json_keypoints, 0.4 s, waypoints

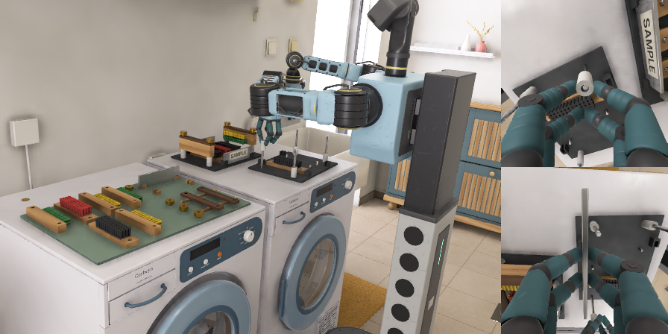R 556 -239 1023, -1 0 -100, -100 -6 1, 0, tips 19 -7 131, 19 9 131, -19 9 131, -19 -8 131. L 509 -31 966, 0 0 -100, 93 -38 0, 13, tips 18 15 130, 19 -14 131, -19 -6 127, -19 5 128. Base. Camera -489 1405 1420, 57 -76 -30, -79 -61 6
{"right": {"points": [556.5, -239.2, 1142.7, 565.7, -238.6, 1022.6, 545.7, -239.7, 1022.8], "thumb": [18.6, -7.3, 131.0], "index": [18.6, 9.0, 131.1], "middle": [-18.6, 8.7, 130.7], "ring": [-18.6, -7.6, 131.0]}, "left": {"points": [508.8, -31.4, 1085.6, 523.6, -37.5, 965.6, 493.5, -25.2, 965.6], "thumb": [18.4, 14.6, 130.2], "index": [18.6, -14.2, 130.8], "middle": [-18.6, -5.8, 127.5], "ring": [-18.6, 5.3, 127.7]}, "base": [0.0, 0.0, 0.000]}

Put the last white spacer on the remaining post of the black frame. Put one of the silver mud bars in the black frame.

{"right": {"points": [556.5, -238.7, 1142.9, 565.7, -238.0, 1022.8, 545.7, -239.1, 1023.0], "thumb": [18.6, 7.7, 123.6], "index": [18.6, -13.0, 119.0], "middle": [-18.6, -13.2, 117.8], "ring": [-18.6, 13.7, 118.9]}, "left": {"points": [508.7, -31.4, 1030.6, 517.9, -35.2, 910.6, 499.2, -27.5, 910.6], "thumb": [18.4, 1.3, 125.0], "index": [18.6, 7.9, 120.7], "middle": [-18.6, 6.5, 121.3], "ring": [-18.6, -6.9, 121.5]}, "base": [0.0, -0.5, 0.000]}
